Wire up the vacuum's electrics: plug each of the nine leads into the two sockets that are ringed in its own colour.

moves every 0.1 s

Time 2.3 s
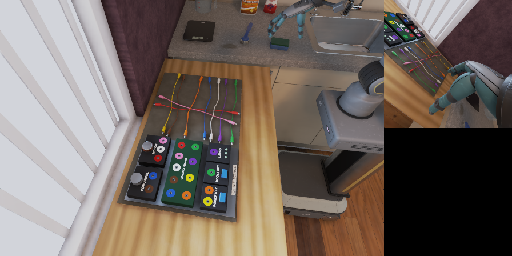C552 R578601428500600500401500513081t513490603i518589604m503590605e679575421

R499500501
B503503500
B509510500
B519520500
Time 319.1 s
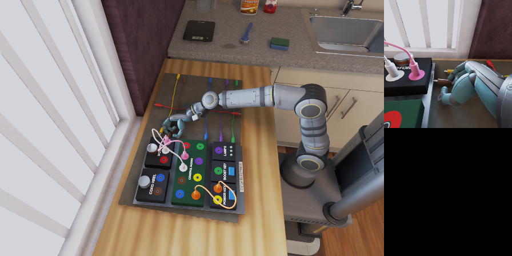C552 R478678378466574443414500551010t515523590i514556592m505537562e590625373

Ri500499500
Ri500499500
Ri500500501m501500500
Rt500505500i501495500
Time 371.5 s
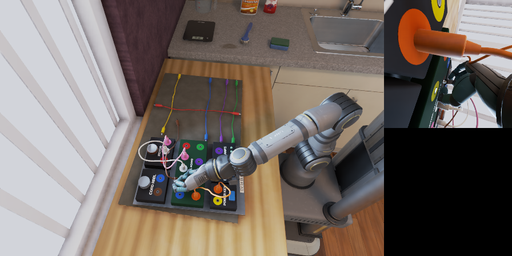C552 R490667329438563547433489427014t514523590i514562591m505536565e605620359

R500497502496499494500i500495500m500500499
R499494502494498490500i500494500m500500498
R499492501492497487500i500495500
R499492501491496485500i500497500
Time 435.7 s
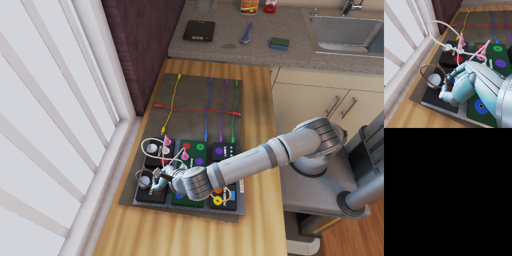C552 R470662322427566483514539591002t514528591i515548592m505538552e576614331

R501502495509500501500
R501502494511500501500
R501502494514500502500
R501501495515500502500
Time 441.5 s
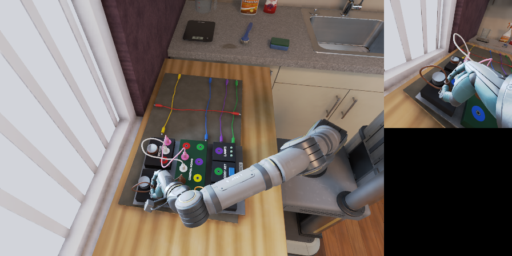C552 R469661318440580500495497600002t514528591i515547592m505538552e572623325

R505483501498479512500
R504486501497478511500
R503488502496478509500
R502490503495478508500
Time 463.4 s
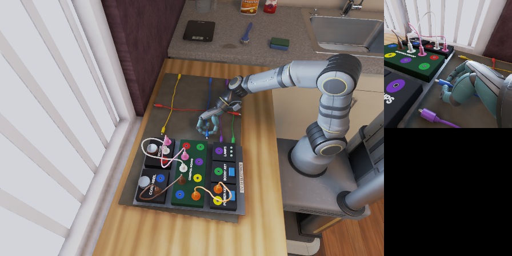C552 R513672376494578437400500510002t515527590i515547592m506537555e595595367

hold
hold
hold
R499496494504500500500m500501499
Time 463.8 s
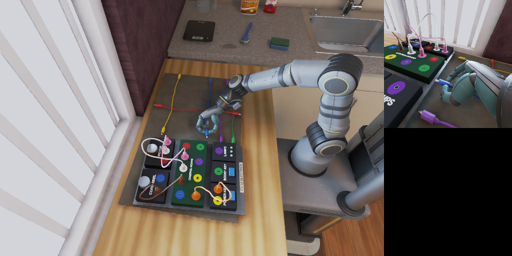C552 R513671376494578437400500510002t515527590i515547592m506537554e596595367

R499492487509500499500
R498486477515499499500
R498482470519499499500
R497480466522499499500
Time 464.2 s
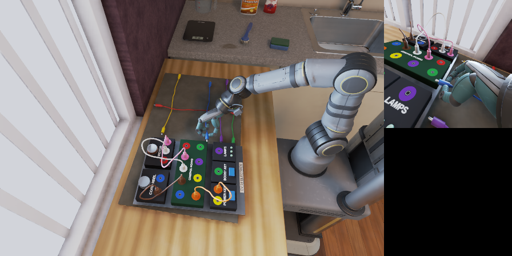C552 R512668370495586448400500509002t515527590i515547592m506538553e603593366

R496479464524499499500
R496478464524499500500t500507497i501494496
R495478464524499500500t500506498i501494497
R496479464524498500500
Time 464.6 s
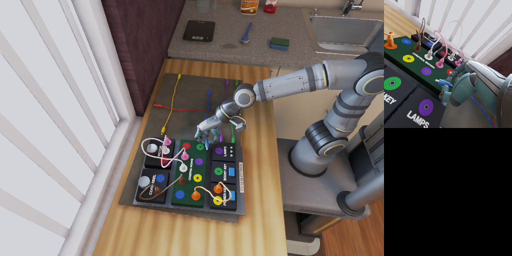C552 R511661358498597476400499507002t514527590i515547592m506538553e612592365

R495479464524499500500t501507497i501493497
R495481464524499500500t501506497i501494497
R493482465524499500500t501507497
R491484466524499500500t501506497
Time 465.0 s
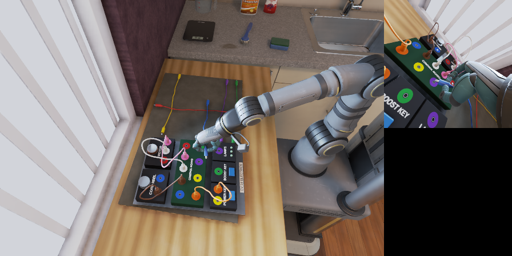C552 R510655346499600503400499505002t514527590i515547592m506538553e612592362

R489486466524499500500
R487488467523499500500
R486490468523499500500
R484492469523499500500
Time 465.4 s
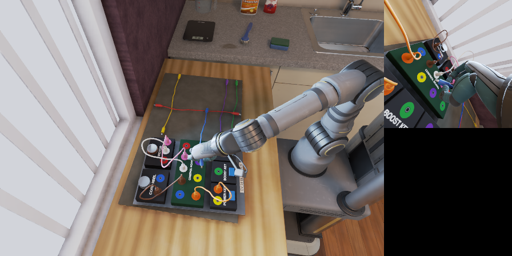C552 R506651336499595530400498503002t515527590i515547592m506538553e603593359

R483494470524499500500
R481496470524499500500
R479498470524499500500
R478499471524499499500
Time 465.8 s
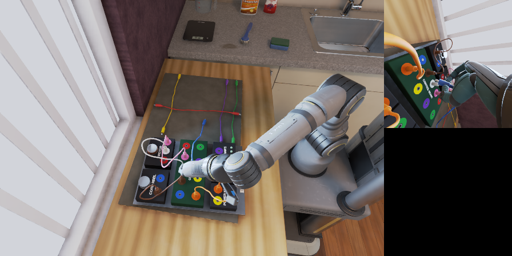C552 R499650327499584554400498501002t515527590i515547592m506538553e590597351

R477500471524499499500
R478502473524499499500t501508496i501493495
R480505475523499500500t501507497i501494496
R484514483521499500500t501508497i501493496
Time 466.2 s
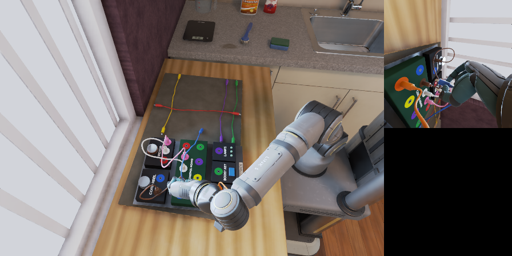C552 R492650318500567575400500500002t515527590i516547591m506538553e577608339

R489523491518499500500t501509496i502492496
R493526499513499500500t501508496i501493496
R497523503509499500500t501506497i501495497
R499515503
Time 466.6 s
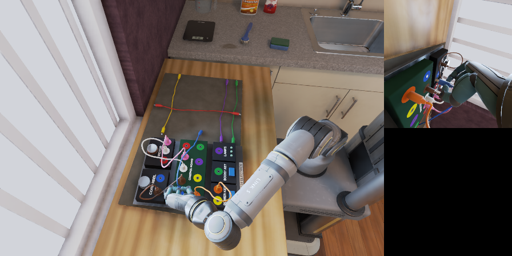C552 R490657318500555583400500500002t515528590i515547591m506538553e573615333

hold
hold
hold
hold
R499502501500500501500
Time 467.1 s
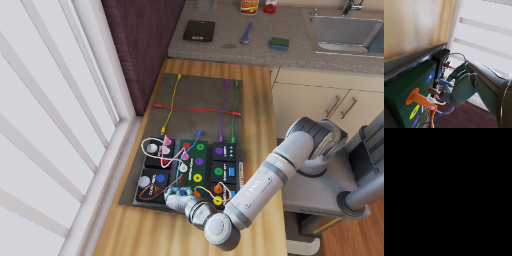C552 R490659318499554584400500499002t515528590i515547591m506538553e573616333

R499505501501500502500
R499508501501500503500
R499508501501500503500
R500507501501500502500
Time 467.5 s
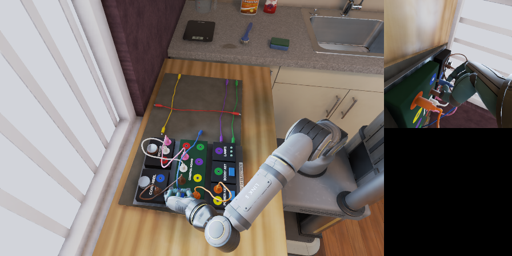C552 R489661318498553585400497499002t515528590i515547591m506538553e573616332

R500505501
R500504501
R500503501
R501503501
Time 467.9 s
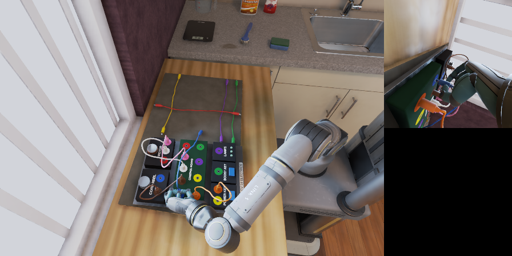C552 R489662318497552585400496499002t515528590i516547591m506538553e572617332

R501503501
Ri501494497
Rt501507497i501492496
Rt502509496i502491495
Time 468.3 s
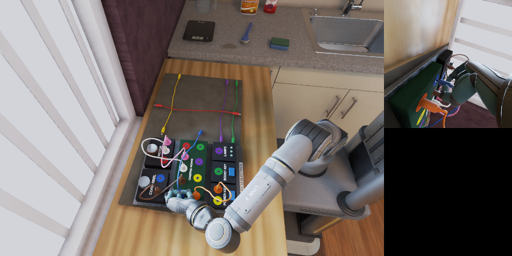C552 R489663318497552585400496499002t515528590i515547591m506538553e572617332

Rt502510496i502490495
Rt502511495i502489494
Rt502512494i502488493
hold
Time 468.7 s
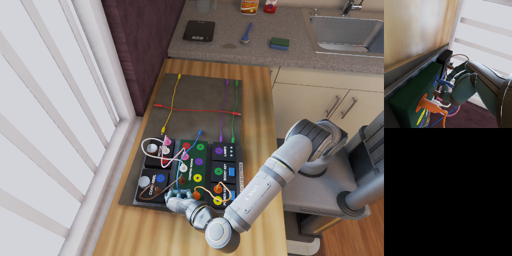C552 R489663318497552585400496499002t515528590i516547591m506538553e572617332

hold
hold
Rt502515492i503486491
R500501502t503520488i504482486
R501502502i505481485
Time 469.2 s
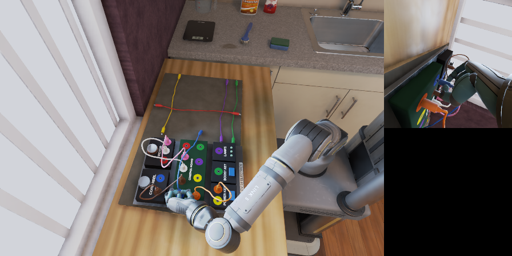C552 R489663318497552585400496499001t515528590i516547591m506538553e572617332

R501504502t504521487i505480485
R501505502
R501506501
R501507501
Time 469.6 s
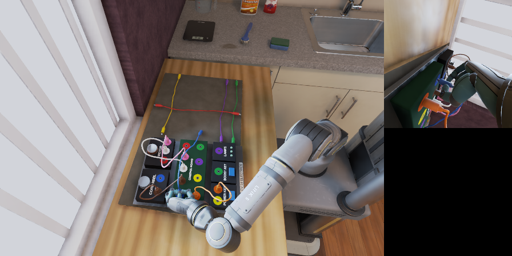C552 R490663318497552585400496499001t515529590i515547591m506538553e573617332

R501507501
R501508501
R500509501
R500509501
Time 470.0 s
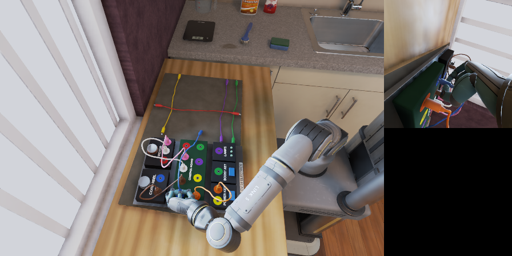C552 R490664318497552585400496499001t514529589i515547591m506538553e573617332

R500510501
R500511501
R500512501
hold
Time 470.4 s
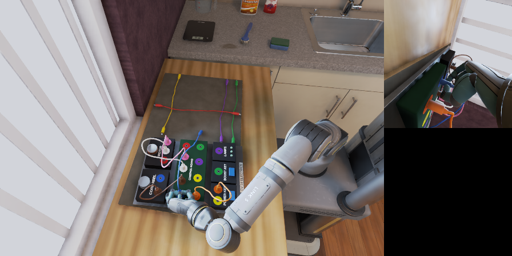C552 R490665318497552585400495499000t513529589i515547591m506538553e572617331

hold
R500503501t503516491i503484489
R500499501t501506497i501494497
Rt500499500i500500501
R500499500t500498500i500501500
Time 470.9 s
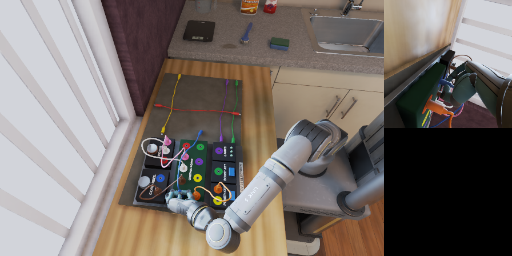C552 R490665318497552585400496499002t513529589i515548592m506538553e572617332

R500497498t500498500i500501500
R500494495t500498500i500502499
R500490490t500495500i499507499m500500501
R501487487i499507499m500499505
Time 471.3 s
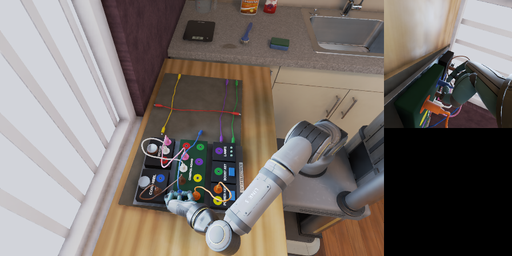C552 R490664316498552585400497499006t513525590i515551591m506538553e572618331

R501488487t501498501i499505500m500500505
R501490490m500500505
R500494494m500500505
Rt501500500
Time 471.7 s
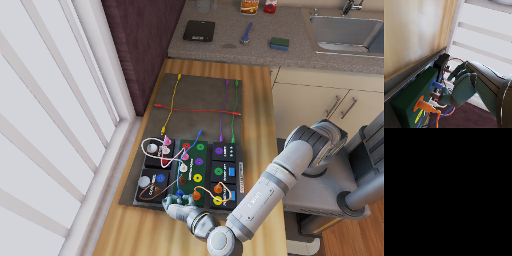C552 R490661313498552585400497499011t514523590i514556591m506537558e572619329

Rm500499503
hold
hold
R500487498499501500500
R500473495
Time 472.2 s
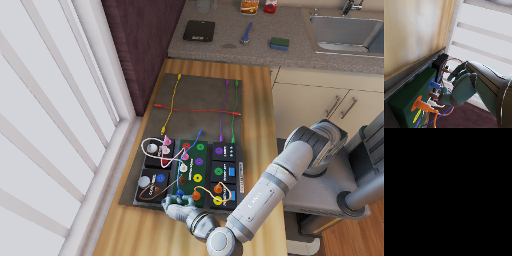C552 R490659312498552585400497499010t514523590i514556591m506536562e572620328

R501454494497501500500
R503444498496502501500
R506448518491504501500
R510460540487507502500
